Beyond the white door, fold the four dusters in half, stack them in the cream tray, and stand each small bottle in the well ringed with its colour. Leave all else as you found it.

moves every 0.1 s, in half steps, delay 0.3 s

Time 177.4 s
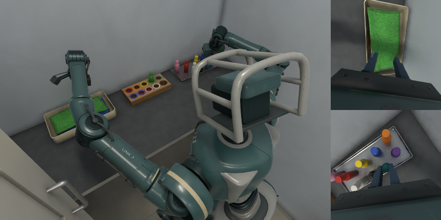C548 R556677510492593537598500521018e623643452 L401657411474596505459484590044e443619340

R500492500
R500484500
R498474499
R500466500
R501456498
R501448498
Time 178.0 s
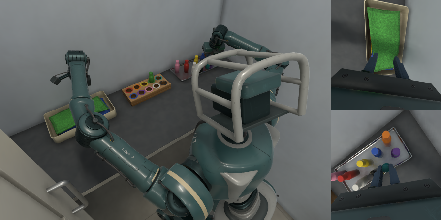C548 R556675510492593537598500521018e623643453 L401657411474596505459484590044e443619340

R498440499500498500500e487478505
R496436498e485470504
R484440492500496500500e476474509
R469450486500494500500e473478510
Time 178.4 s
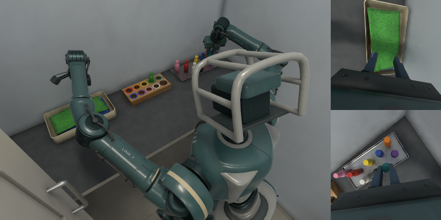C548 R556667510492593537598500521018e621641453 L401657411474596505459484590044e443619340

R450468479500490500500
R439482474500488500500
R434492472500488500500
R434494472500490500500
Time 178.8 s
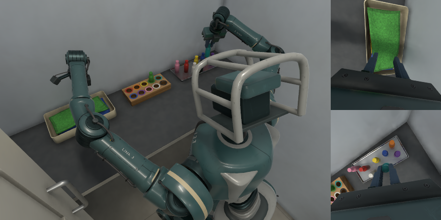C548 R551653508491593536597500525018e616635455 L401657412474596505459484590044e443619340

R434494472500490500500
R434494472500490500500
R433496474499490502500
R433498474499490502500
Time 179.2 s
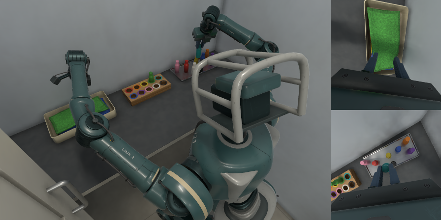C548 R537651502488593535594500533018e609631458 L401657411474596505459484590044e443619340

R436498473500492500500
R434498472502494501500e454480503
R436500473e453482502
R436500473e449482501
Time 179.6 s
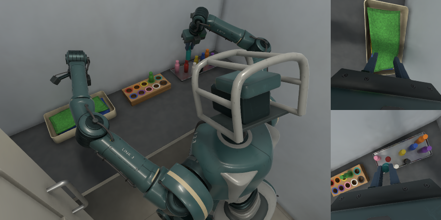C548 R523650496485593534592500540018e599628460 L401657412474596505459484590044e443619340

R435502474
R435500474
R436502473
R436502473
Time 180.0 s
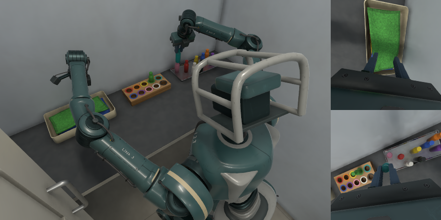C548 R510650490484593534591500541018e589624460 L401657411474596505459484590044e443619340

R436504473
R436508473
R444522479
R459538483
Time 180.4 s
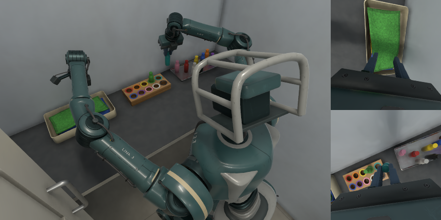C548 R494651484485593534591500541018e576622459 L401657411474596505459484590044e443619340

R477548492
R491550496
R500546500
R502538501
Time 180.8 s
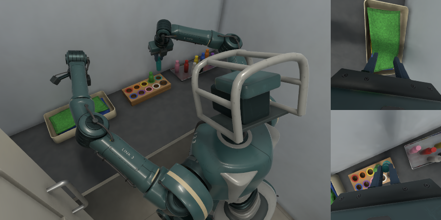C548 R484657479484592535591500541018e566622458 L401657411474596505459484590044e443619340

R500526500
R500518500
R502510501498500499500
hold
